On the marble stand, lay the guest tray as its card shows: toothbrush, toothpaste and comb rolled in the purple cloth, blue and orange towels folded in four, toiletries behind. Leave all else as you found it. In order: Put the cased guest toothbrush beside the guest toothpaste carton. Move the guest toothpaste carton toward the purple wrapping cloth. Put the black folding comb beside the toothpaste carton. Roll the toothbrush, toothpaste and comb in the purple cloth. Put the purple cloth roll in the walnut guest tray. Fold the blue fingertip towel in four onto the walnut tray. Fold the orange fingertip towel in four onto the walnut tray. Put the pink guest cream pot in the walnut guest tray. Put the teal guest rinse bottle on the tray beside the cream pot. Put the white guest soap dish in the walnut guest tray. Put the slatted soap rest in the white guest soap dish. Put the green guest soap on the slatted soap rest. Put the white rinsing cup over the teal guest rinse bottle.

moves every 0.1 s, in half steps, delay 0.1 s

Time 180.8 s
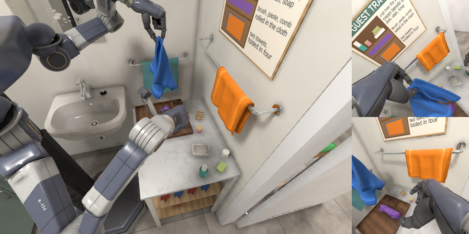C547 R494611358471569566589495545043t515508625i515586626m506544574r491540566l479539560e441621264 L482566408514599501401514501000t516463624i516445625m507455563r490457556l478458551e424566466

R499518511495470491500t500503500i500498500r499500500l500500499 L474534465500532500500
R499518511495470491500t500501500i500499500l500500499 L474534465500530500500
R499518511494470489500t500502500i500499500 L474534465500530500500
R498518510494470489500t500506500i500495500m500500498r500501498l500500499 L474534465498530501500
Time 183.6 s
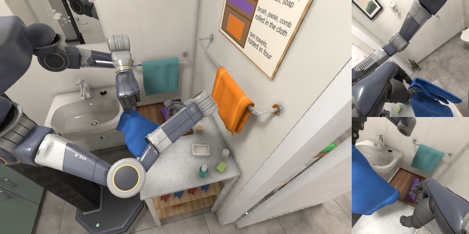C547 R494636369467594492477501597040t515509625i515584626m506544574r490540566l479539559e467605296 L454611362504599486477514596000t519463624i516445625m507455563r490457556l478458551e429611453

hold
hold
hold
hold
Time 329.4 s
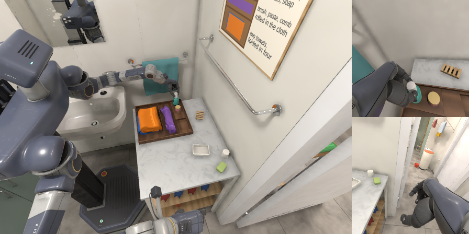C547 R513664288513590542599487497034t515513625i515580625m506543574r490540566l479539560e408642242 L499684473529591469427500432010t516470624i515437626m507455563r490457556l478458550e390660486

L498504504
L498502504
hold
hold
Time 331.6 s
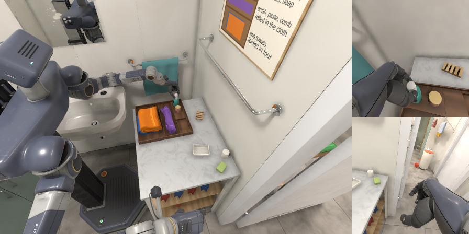C547 R513664288513590542599487497034t515513625i515580625m506543574r490540566l479539560e408642242 L499688473529591469427500432010t516470624i515437626m507455563r490457556l478458550e389662485

L497502500
L497502500
hold
hold
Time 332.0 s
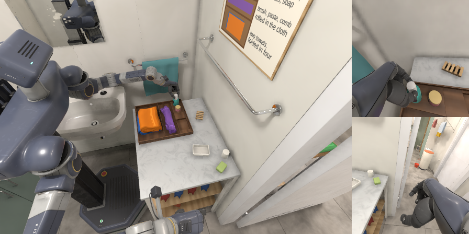C547 R513664288513590542599487497034t515513625i515580625m506543574r490540566l479539560e408642242 L499689473529591469427500432010t516470624i515437626m507455563r490457556l478458550e389663485

Lt500488497i502514496
hold
Lt500491498i501510497
Lt501496499i501503499
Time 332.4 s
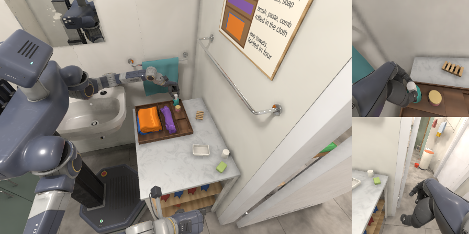C547 R513664288513590542599487497034t515513625i515580625m506543574r490540566l479539560e408642242 L499689473529591469427500432010t515471624i515438626m507455563r490457556l478458550e389663485

Lt501500500i500499500
Lt501502500i500497500
Lt500503500i499497500
Lt500504500i500496500
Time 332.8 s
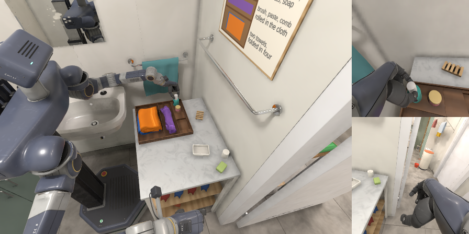C547 R513664288513590542599487497034t515513625i515580625m506543574r490540566l479539560e408642242 L499689473529591469427500432014t516473624i515435626m507455563r490457556l478458550e389663485

Lt500509500i500490500m500502503r500502504l501502502
Lt500508500m500501504r500501504l500502505
Lt500504500i500495499m499501508r500502507l500501504
Lm499501507r500500504l500501506
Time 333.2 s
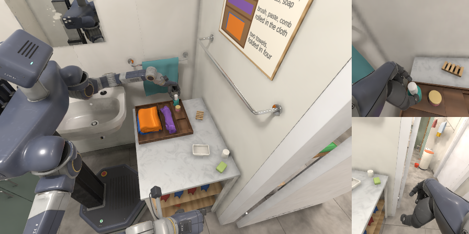C547 R513664288513590542599487497034t515513625i515580625m506543574r490540566l479539560e408642242 L499689473529591469427500432025t516481624i515426626m507456567r490459560l478460554e389663485

Lm500500506r500500504
Lm500500504r500500502l501501504
Lr500500502
hold
Lr500501501
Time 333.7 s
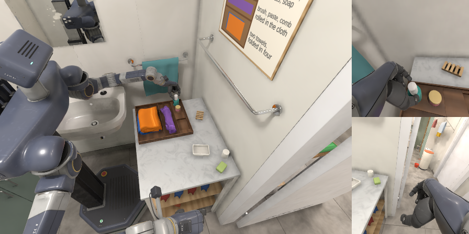C547 R513664288513590542599487497034t515513625i515580625m506543574r490540566l479539560e408642242 L499689473529591469427500432024t516481624i515426625m506457574r490459565l479461559e389663485

L499496498r500501501
L499486498
L497472500
L497458500e506476511
L499452498e509472511
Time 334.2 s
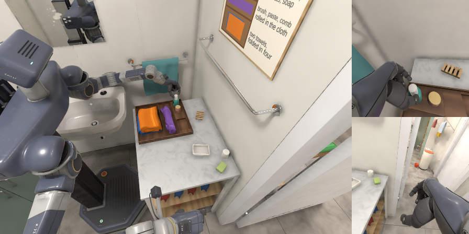C547 R513664288513590542599487497034t515513625i515580625m506543574r490540566l479539560e408642242 L499683473529591469427500432024t516481624i515426625m506457574r490460566l479461559e390660486

L501454494e515472509
L501460489501502502500
L506464475504508502500
L510466458507512505500
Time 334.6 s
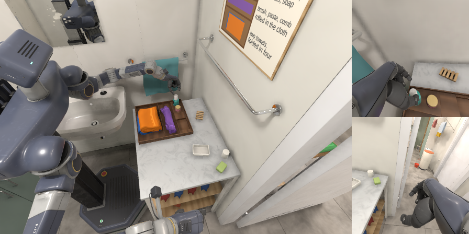C547 R512664288513590542599487497034t515513625i515580625m506543574r490540566l479539560e408642242 L500674470527591470425500434024t516480624i515426625m506457574r490460566l479461559e393654488

L516470443509516505500
L519476431511520507500e550464495
L521482427511520507500e555462492
L519488428511520507500
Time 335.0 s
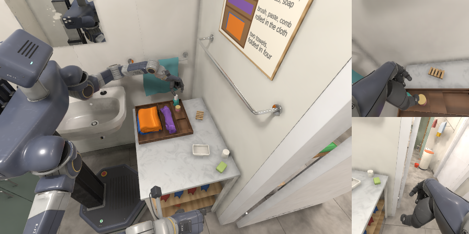C547 R513664288513590542599487497034t515513625i515580625m506543574r490540566l479539560e408642242 L504669456519595474417501444024t516480624i515426625m506457574r490460566l479461559e404647487

L515492439508516507500
L510494456507512505500
L505498478
hold
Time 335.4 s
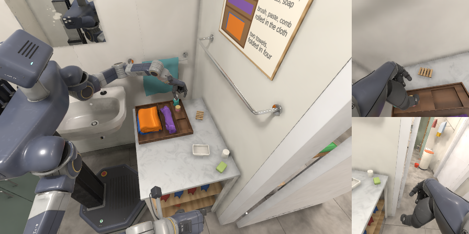C547 R513664288513590542599487497034t515513625i515580625m506543574r490540566l479539560e408642242 L507669446513597477412500452024t516480624i515426625m506457574r490460566l479461559e412644484

L498500501500502500500
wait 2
L497498500t499500500
Lt499504501i500495501m500500504
Lt499513502i501489502m499495522
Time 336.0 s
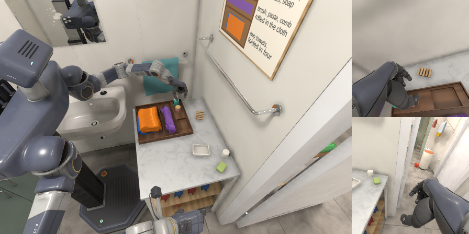C547 R513664288513590542599487497034t515513625i515580625m506543574r490540566l479539560e408642242 L507669446512597477412500453025t515481624i515426625m506457574r490460566l479461559e412644484

Lt500522501i503477501m498472544
Lt501523499i507475499m498448545
Lt501520497m501444527
Li505491498m502466507
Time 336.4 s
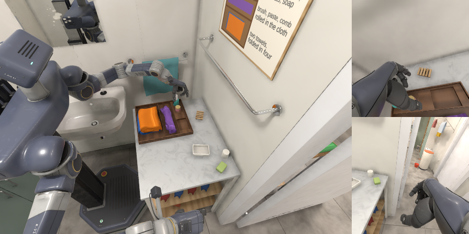C547 R513664288513590542599487497034t515513625i515580625m506543574r490540566l479539560e408642242 L507669446512597477412500453079t515504625i520400626m504421623r490460566l479461559e412644484

Lm502483500
hold
hold
hold
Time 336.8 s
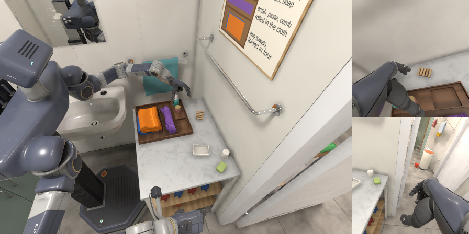C547 R513664288513590542599487497034t515513625i515580625m506543574r490540566l479539560e408642242 L507669446512597477412500453096t516512623i523394624m506395626r490460566l479461559e412644484

L503502487500502500500
L509506472503506500500
L516512456506510501500e529496485
L520516445506512501500e541490477
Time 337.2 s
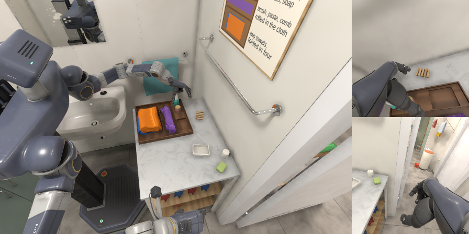C547 R512664288513590542599487497034t515513625i515580625m506543574r490540566l479539560e408642242 L508670442511597478410500456096t516512623i523394624m506394626r490460566l479461559e415644482

L524518434507514502500
L526518427508516501500
L528520423508516501500
L527520422508516501500e550494457
